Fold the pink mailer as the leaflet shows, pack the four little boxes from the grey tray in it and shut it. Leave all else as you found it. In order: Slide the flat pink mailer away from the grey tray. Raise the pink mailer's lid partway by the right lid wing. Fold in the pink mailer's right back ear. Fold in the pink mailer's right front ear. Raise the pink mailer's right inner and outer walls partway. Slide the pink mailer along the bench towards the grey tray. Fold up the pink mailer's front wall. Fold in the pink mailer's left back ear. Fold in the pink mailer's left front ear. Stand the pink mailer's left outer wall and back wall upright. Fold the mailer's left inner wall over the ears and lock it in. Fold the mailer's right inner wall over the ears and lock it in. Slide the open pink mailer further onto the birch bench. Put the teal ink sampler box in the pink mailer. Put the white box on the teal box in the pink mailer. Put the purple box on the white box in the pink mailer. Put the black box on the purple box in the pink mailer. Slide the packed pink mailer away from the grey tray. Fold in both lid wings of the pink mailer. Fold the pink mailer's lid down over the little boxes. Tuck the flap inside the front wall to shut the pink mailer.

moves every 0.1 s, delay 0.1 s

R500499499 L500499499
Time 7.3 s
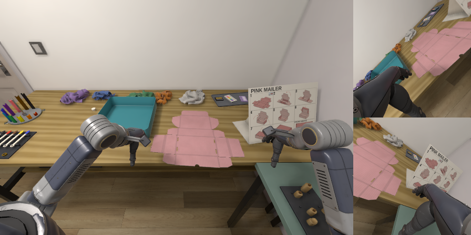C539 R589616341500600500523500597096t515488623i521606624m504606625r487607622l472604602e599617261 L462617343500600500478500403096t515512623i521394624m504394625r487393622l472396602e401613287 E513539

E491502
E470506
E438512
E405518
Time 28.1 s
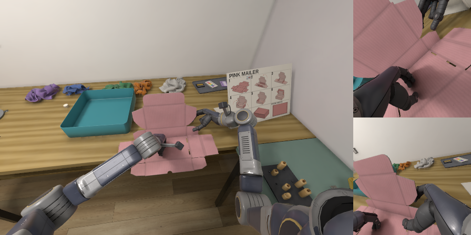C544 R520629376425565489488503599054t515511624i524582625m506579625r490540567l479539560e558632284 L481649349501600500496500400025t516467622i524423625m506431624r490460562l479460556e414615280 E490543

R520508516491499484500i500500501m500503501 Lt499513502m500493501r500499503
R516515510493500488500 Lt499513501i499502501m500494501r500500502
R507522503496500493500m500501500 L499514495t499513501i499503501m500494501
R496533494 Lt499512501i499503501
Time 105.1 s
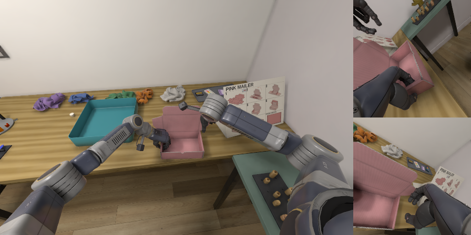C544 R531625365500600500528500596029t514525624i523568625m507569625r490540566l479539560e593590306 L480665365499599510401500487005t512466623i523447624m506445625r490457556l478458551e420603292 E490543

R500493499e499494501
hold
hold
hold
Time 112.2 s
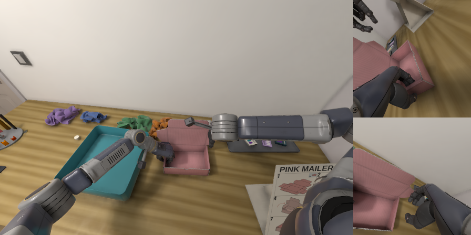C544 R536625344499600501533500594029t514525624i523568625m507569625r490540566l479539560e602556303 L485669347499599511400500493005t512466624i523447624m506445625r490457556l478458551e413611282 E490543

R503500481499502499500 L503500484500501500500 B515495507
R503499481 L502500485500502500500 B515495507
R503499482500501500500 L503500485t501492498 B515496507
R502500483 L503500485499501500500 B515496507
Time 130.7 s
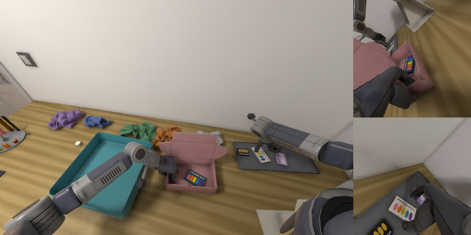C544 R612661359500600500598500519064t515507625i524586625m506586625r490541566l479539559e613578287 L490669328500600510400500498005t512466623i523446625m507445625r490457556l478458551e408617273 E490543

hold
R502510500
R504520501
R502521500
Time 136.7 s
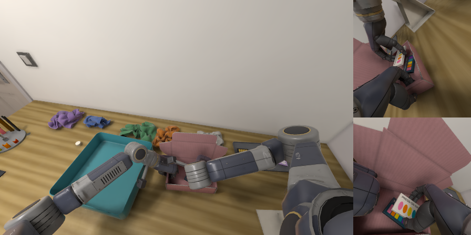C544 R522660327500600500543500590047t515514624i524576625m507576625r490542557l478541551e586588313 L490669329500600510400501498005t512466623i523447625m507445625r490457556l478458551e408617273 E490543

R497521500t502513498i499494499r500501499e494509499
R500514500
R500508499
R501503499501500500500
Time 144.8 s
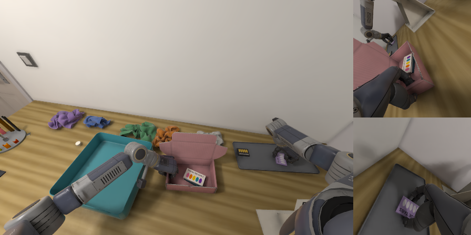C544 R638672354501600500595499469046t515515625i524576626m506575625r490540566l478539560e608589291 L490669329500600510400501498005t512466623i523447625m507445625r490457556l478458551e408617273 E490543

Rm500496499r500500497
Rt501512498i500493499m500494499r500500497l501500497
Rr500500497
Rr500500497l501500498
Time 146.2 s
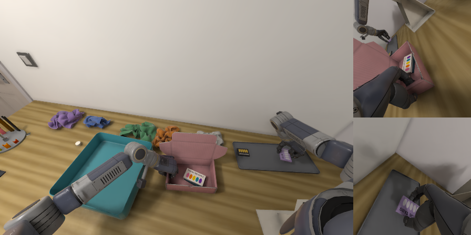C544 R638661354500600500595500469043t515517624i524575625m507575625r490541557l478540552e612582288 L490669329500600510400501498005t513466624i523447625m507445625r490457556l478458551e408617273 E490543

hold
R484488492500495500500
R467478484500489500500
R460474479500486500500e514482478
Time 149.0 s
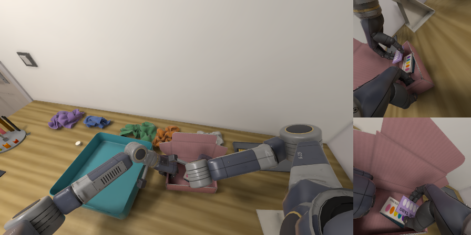C544 R523657327500600500545500589043t515517624i524575625m507575625r490542556l478541551e585587314 L490669329500600510400501498005t513466624i523447625m507445625r490457556l478458551e408617273 E490543

R496517500500500501500
R500512499
R501508499
hold
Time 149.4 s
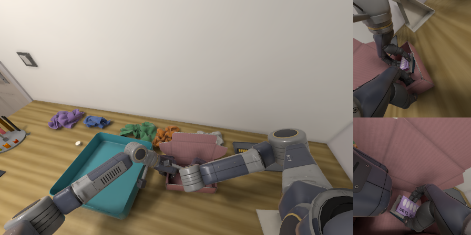C544 R520665328500600500544500590043t515517624i524575625m507575625r490542556l478541551e581592314 L490669329500600510400501498005t513466624i523447625m507445625r490457556l478458551e408617273 E490543

hold
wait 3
R501500499
hold
hold
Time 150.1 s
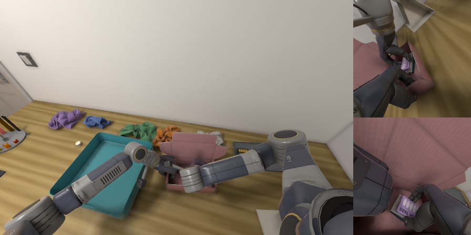C544 R520666328500600500544500590043t515517624i524575625m507575625r490542556l478541551e582593313 L490669329500600510400501498005t513466624i523447625m507445625r490457556l478458551e408617273 E490543

hold
Rt500506499i500497499m499497499
Rt500501500i500499500m500499500
Rt500499500i500502500m500502500
Rt500498500i500503500m500503500
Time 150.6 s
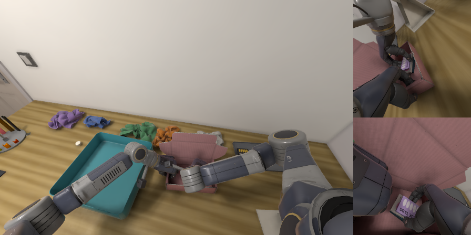C544 R520667328500600500544500590045t515516624i524575625m506576625r490542556l478541551e582593313 L490669329500600510400501498005t513466624i523447625m507445625r490457556l478458551e408617273 E490543

Rt500497500i500504500m500504500
Rt500495500i500506500m500506500r500499502l500499501
Rt500496500r500497503l501497503
Rt500498500r500499506l501499505 Lt500491497i500503498m499505497
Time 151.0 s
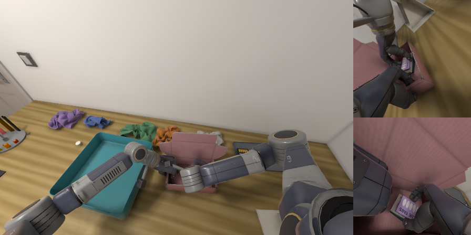C544 R520667328500600500544500590053t515513624i524580625m506580625r490542557l478541551e582593313 L490669329500600510400501498005t513466624i523447625m507445625r490457556l478458551e408617273 E490543

Rr500500504l501500504
Rr500499503l501499503
Rr500500502l500500502
R500499499r500501503l500500502
R500493499r500500502
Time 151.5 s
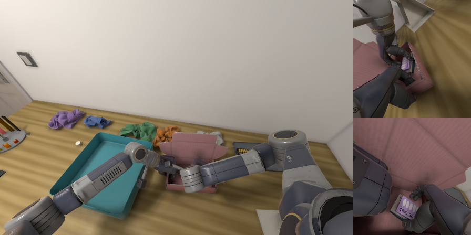C544 R520667328500600500544500590057t515511624i524583625m506583625r490540563l479539557e582593313 L490669329500600510400501498005t512466623i524446624m507445625r490457556l478458551e408617273 E490543

R501483498r500500502l500500502e502491503
R504477497e505486503
R509476495500499500500
R521478492500498500500
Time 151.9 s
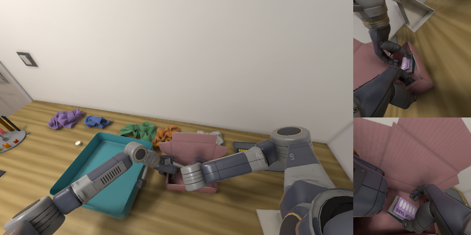C544 R521660327500600500544500590057t515511624i524583625m506583625r490540566l478539559e583589314 L490669329500600510400501498005t512466623i524446624m507445625r490457556l478458551e408617273 E490543

R537481489500497500500
R548485487500496500500e548466471
R552488486500495500500e549457463
R552489487500493500500e547451453
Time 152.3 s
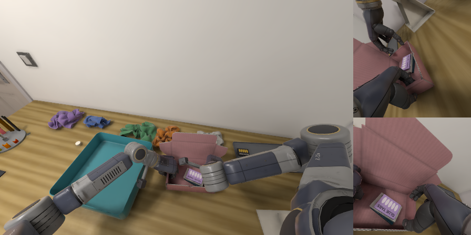C544 R533653324500600500540500591057t515511624i524583625m506583625r490540566l478539560e599578306 L490669328500600510400501498005t512466623i524446625m507445625r490457556l478458551e408617273 E490543

R552490489501492500500e542447443
R550492492500491500500e534453433
R546494498500491500500e523461434
R538496508500493500500
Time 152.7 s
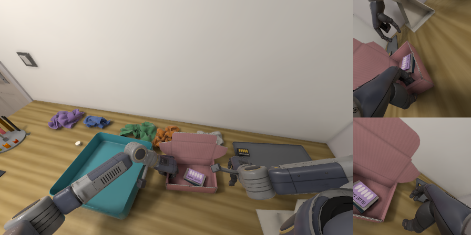C544 R558648319500600500528500596057t515511624i524583625m506583625r490540566l478539560e617557281 L490669329500600510400501498005t512466623i524446624m507445625r490457556l478458551e408617273 E490543

R529498521500494500500
R523500535500496500500e496484501
R523501544500497500500e496495508
R524502547500497500500e497502511
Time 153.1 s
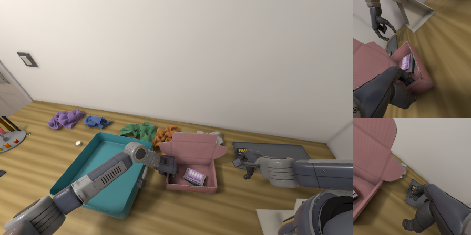C544 R571648326500600500520500598057t515511624i524583625m506583625r490540566l478539560e618546271 L490669329500600510400501498005t512466623i524446624m507445625r490457556l478458551e408617274 E490543

R524503547501497500500e495502517
R523507545501498500500e496508519
R522514542501498500500e497517520
R520522538501498500500e499529518 Lt502492498m499505498
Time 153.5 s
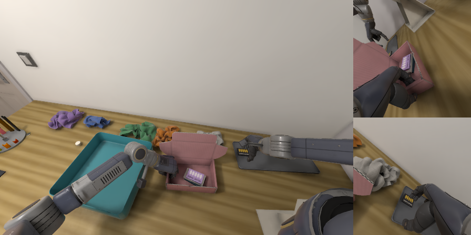C544 R583650349500600499515501599057t515511624i524583625m506583625r490540566l478539560e616546277 L490669329500600510400500498005t512466623i524446624m507445625r490457556l478458551e408617273 E490543

R518529533501498500500e500540515
R513525523e501536508
R506512509500499499500e500520504 Lt501491497i499504499m499506498
R501502500e500506501
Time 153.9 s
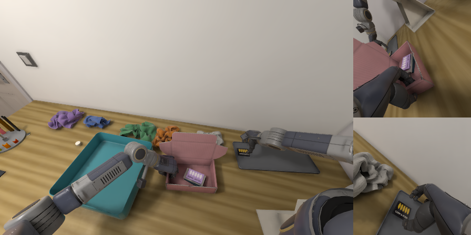C544 R591661363499600500512500599057t515511624i524583625m506583625r490540566l478539560e616559283 L490669328500600510400500498005t513466623i524446624m506445625r490457556l478458551e408617273 E490543

hold
hold
hold
hold
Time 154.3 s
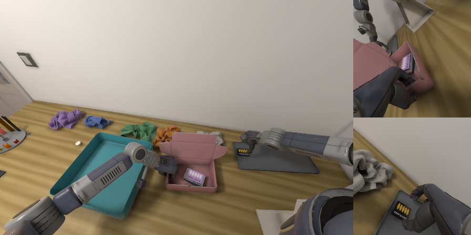C544 R592662364500600500512500599057t515511624i524583625m506583625r490540566l478539560e616561283 L490669329500600510400501498005t512466623i524447625m506445626r490457556l478458551e408617273 E490543

R498500499
hold
hold
hold
R502509497500499500500
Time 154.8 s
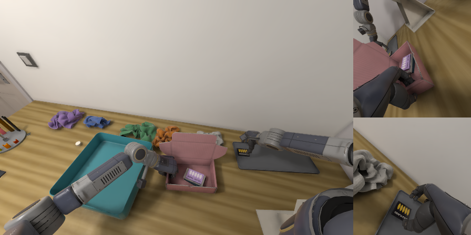C544 R591662364500600500512500599057t515511624i524583625m506583625r490540566l478539560e616561283 L490669329500600510400501498005t512466623i524447625m506445626r490457556l478458551e408617273 E490543

R505519496
R504521497501499500500
R502517499
R501513499
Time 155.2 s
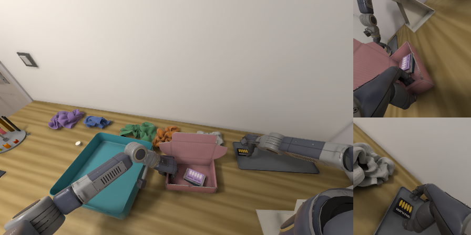C544 R593669363500600500510500599057t515511624i524583625m506583625r490540566l478539560e617567282 L490669329500600510400501498005t512466623i524447625m506445626r490457556l478458551e408617273 E490543

R499509499500500500500
R499504499
hold
hold
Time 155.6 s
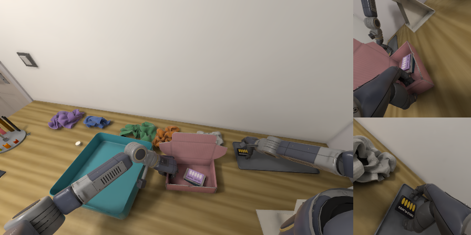C544 R593673363500600500510500599057t515511624i524583625m506583625r490540566l478539560e616572282 L490669329500600510400501498005t512466623i524447625m506445626r490457556l478458551e408617273 E490543

Rt500505500i500495500m500495500
hold
Rt500505500i500495500
Rt500505500i500495500m500495500
Ri500495500m500495500
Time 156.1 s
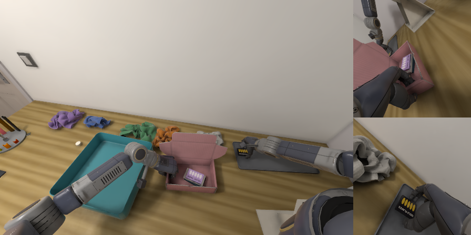C544 R593673363500600500510500599050t515514624i524578625m506579625r490540566l478539560e617572282 L490669329500600510400501498005t512466623i524447625m506445626r490457556l478458551e408617273 E490543

Rt500504500i500495500m500495500
Rt500505500i500495500m500495500
Rt501500500i500495500m500495500
Rt500503500i500499500m500499500
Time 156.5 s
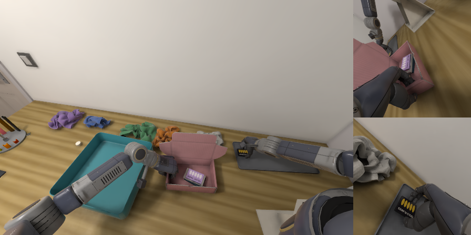C544 R593673363500600500510500599042t515515625i524572626m506572625r490540566l478539560e616571282 L490669329500600510400501498005t512466623i524447625m506445626r490457556l478458551e408617273 E490543

Rt500508499i499498499m500499499r500500499l501500499
Rt501513498i499497499m500498499r500500497l501500497
Rt501513498i499495499m500496499
Rt501513498i500494499m500494499r500500497l501500497
Ri500493499r500500497l501501497
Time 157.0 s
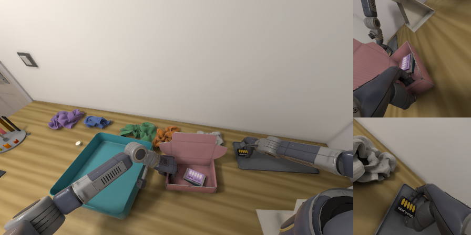C544 R593673363500600500510500599041t515517624i524572625m506573625r490540563l479539557e616571283 L490669329500600510400501498005t512466623i524447625m506445626r490457556l478458551e408617273 E490543

hold
Ri499494499r500500497l500500498
Rl500500498
Rr500501497l500500498
R499494499
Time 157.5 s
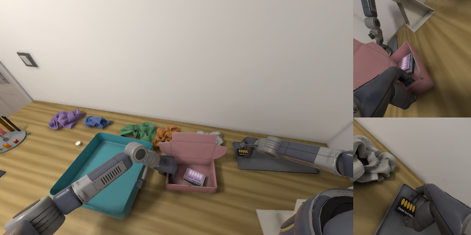C544 R593673363500600500510500599040t515517624i524572625m506572625r490540559l479540554e616572282 L490669329500600510400501498005t512466623i524447625m506445626r490457556l478458551e408617273 E490543

R499485499
R499475499r499501499l500501499
R499469498e502475498 Le500500501
R499474498e501478497
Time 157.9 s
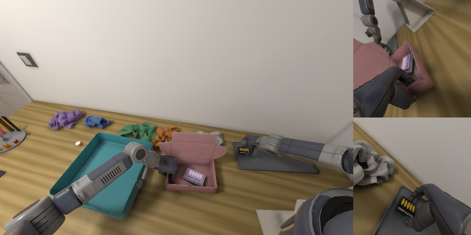C544 R593669363500600500510500599040t515517624i524572625m506572625r490541557l479540552e617566282 L490669329500600510400501498005t512466623i524447625m506445626r490457556l478458551e408617273 E490543

R500487499r500501499l500501499e500488499
Re499496502
R499499499
hold
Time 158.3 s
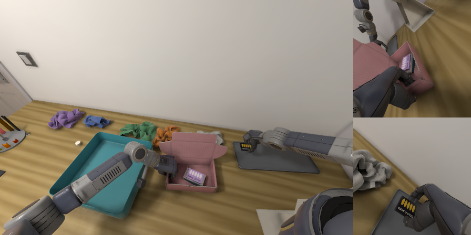C544 R593660363500600500510500599040t515517624i524572625m506572625r490542556l478541551e617560281 L490669329500600510400500498005t512466623i524447625m506445626r490457556l478458551e408616273 E490543

hold
hold
R493482489500498500500
R486465478500496500500
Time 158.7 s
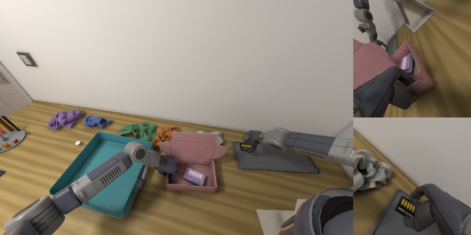C544 R593659362500600500510500599040t515517624i524572625m506572625r490542556l478542551e617560281 L490669329500600510400501498005t512466623i524447625m506445626r490457556l478458551e408616273 E490543

R482460470500494500500
R480466466500493500500
R477477462500493500500
R475489457500494500500 Lt501491498i499505499m500506497
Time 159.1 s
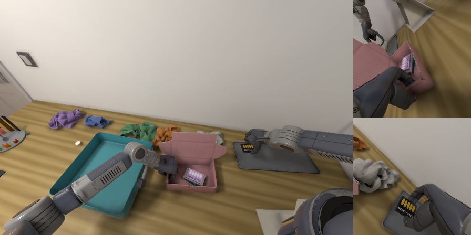C544 R585644350500600501501499600040t515517624i524572625m506572625r490542556l478542551e619547271 L490669329500600510400501498005t512466623i524447625m506445626r490457556l478458551e408617273 E490543

R475495454500493500500
R474496453499493500500e504501471
R473497455499492500500e502501474
R473498459500491500500e501503477
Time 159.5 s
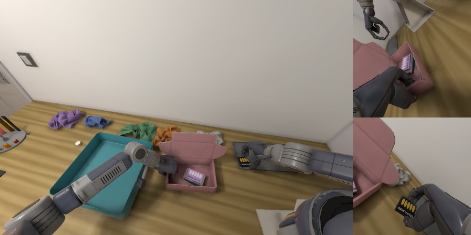C544 R574642330501600500491500600040t515517624i524572625m506572625r490542556l478542551e621548256 L489669329500600510400500498005t512467624i524447625m506446625r490457556l478458551e408617273 E490543

R473500470500489501500e500502489
R473502481499486501500e500501503
R470506491499484500500e501505519
R465508498500482500500e501508532
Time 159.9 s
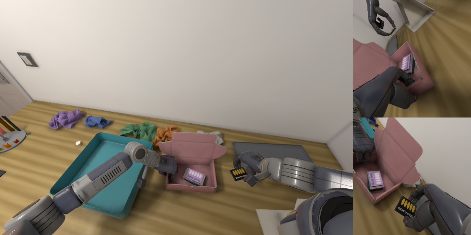C544 R562642319500600500473500596040t515517624i524572625m506572625r490542556l478542551e622549251 L490669329500600510400501498005t512467624i524448625m506446625r490457556l478458551e408616274 E490543

R460510502500481500500
R457512505500482500500
R455513509500483500500
R454515513500484500500
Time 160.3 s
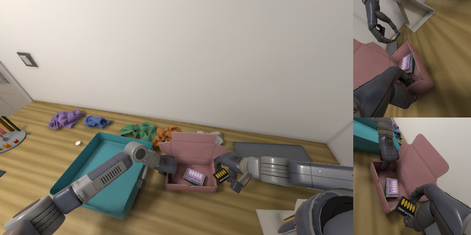C544 R547647320500600500450500587040t515517624i524572625m506572625r490542556l478542551e621556267 L490669329500600510400500498005t512467624i524448625m506446625r490457556l478458551e408617273 E490543

R453515516500487500500
R455516517500490500500
R464518515501494500500e478524538
R476519512501497501500
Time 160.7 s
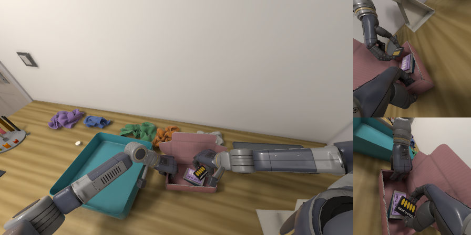C544 R525655328501600499432501574040t515517624i524572625m506572625r490542556l478542551e612566291 L490669329500600510400501498005t512467624i524448625m506446625r490457556l478458551e408617273 E490543

R490519506
R500517501
R503512499
R501508499t500512498m499494498r500501500
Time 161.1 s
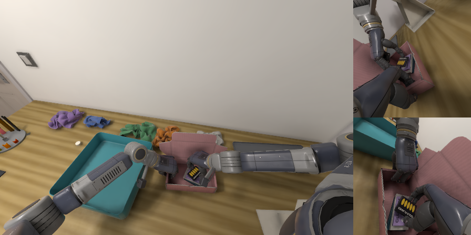C544 R522663331500600500431500573040t515517624i524572625m506572625r490542556l478542551e608575296 L490669329500600510400500498005t512467624i524448625m506446625r490457556l478458551e408617273 E490543

hold
hold
R500499499
Lt501489497i498505498m500505498
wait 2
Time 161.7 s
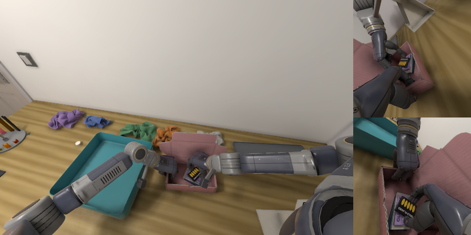C544 R522664331500600500431500573040t515517624i524572625m506572625r490543556l478542551e608577296 L490669329500600510400501498005t512467624i523448625m507446625r490457556l478458551e408617273 E490543

Rt500506499i500497499m500497499
Rt500499500i500499500m500499500
Rt500499500i500502500m500502500
Rt500498500i500503500m500503500
Rt500497500i500504500m500504500
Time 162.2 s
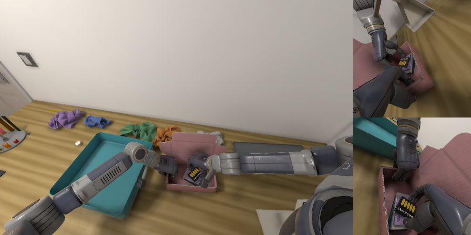C544 R522664331500600500431500573043t515515624i524572625m506572625r490543556l478542551e608577296 L490669329500600510400501498005t512467624i523448625m507446626r490457556l478458551e408617273 E490543

Rt500495500i500507500m500507500r500499502l500499501
Rt500498500r500500504l501497503
Ri500504500r500498506l501498505
Rr500499503
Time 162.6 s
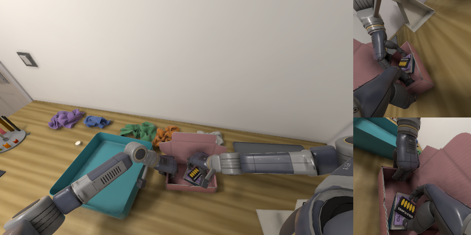C544 R522664331500600500431500573054t514511624i524580625m506580625r490542558l478540552e608577296 L490669329500600510400501498005t512467624i523448625m507446626r490457556l478458551e408617273 E490543

Ri500501500r500500502l500500502
Rm501501500r500500502l500500502
hold
R500495499r500500502l500500502
R499486498r500500502
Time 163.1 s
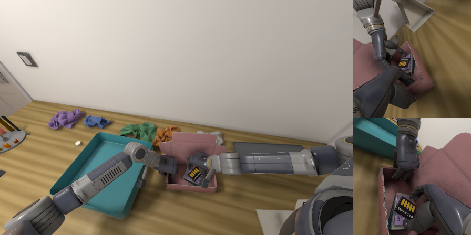C544 R522664331500600500431500573055t514512624i524581625m506581625r490541563l478539557e608577296 L490669329500600510400501498005t512467624i523448625m507446626r490457556l478458551e408617273 E490543

R502479496500499499500l500500502
R508476493500497500500r500499501
R518476489500493500500r500499501
R531479484500489500500
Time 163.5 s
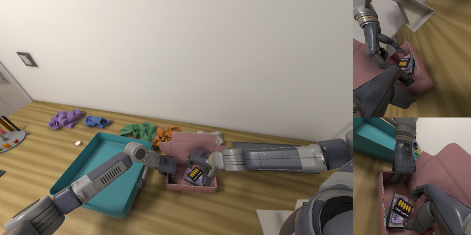C544 R523658330500600500430500572055t514512624i524581625m507582625r490541565l478539559e610568295 L490669329500600510400501498005t512467624i523448625m507446626r490457556l478458551e408617273 E490543

R529485486500490500500l501500500
R515492493500495500500
hold
hold
